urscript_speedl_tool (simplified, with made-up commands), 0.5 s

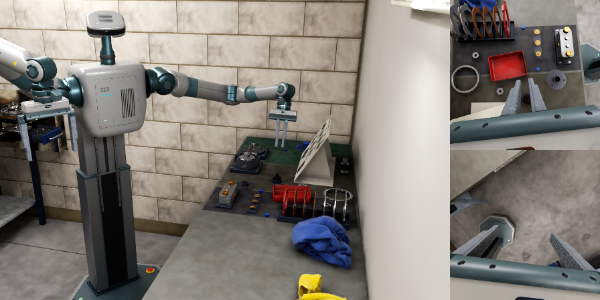R -543 465 1257, 0 100 0, -79 0 -61, 128. L 261 658 1888, -11 93 -36, -99 -6 15, 18. Base. Camera 880, 0 34 94, 100 -1 0

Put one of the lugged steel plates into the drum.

right: speedl(in_tool([0.000, 0.001, 0.000, 0.00, 0.00, 0.00]), a=5)
right: rq_move(0)
left: speedl(in_tool([0.001, 0.000, 0.000, 0.00, 0.00, 0.00]), a=5)
left: rq_move(219)
set_base([0.273, -0.093, 0.046])
